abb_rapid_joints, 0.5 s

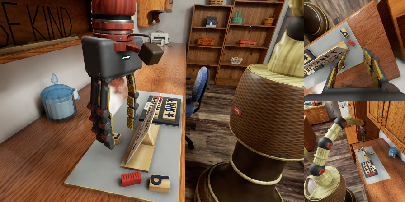R joints -28 46 12 61 0 60 70, 700 362 185, 0 0 -100, 66 75 0, 60. Torso joints 228. Camera 656 652 396, -7 -89 -45, -100 6 4
MoveAbsJ [-28.4,45.7,12.3,61.3,0.0,60.3,69.6], vmax, fine, tool0;
g_MoveTo 60.2;
Set_torso [228.1];

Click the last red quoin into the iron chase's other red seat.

MoveAbsJ [-28.7,47.2,17.1,64.7,0.3,50.4,104.4], vmax, fine, tool0;
